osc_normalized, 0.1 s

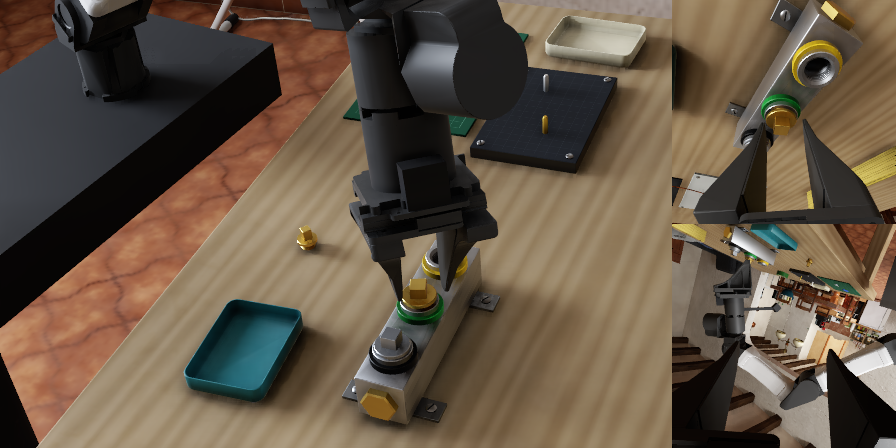R 203 -134 167, 53 81 -25, -85 48 -24, 75. L 518 151 68, 23 -23 -95, 71 71 0, 32. Camera 871 -354 606, -51 61 -61, 82 56 -12

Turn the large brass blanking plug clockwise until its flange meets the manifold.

[0.000, 0.000, 0.000, 0.000, 0.000, 0.000, -1.00, -0.004, -0.005, 0.004, 0.004, 0.002, 0.268, 0.15]
